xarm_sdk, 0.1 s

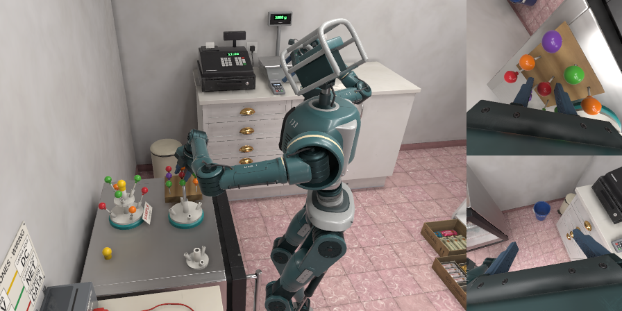R 202 -576 348, 66 -9 -75, 18 -94 27, 110. L 555 1 76, 38 -6 -92, -80 48 -36, 42. Base. Camera 111 1180 943, 16 -84 -53, -98 -20 1
right.set_servo_cartesian([202.4, -576.5, 348.3, 159.9, -37.2, 23.2])
right.set_gripper_position(850)
left.set_servo_cartesian([554.6, 1.2, 76.0, -158.7, 7.6, -118.1])
left.set_gripper_position(326)
base.move(0.0, 0.0, 0.0)

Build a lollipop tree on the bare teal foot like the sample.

right.set_servo_cartesian([202.4, -576.5, 348.2, 159.9, -37.2, 23.2])
left.set_servo_cartesian([554.9, 1.0, 76.0, -158.7, 7.6, -118.0])
left.set_gripper_position(133)
base.move(-0.2, 0.0, 0.0)
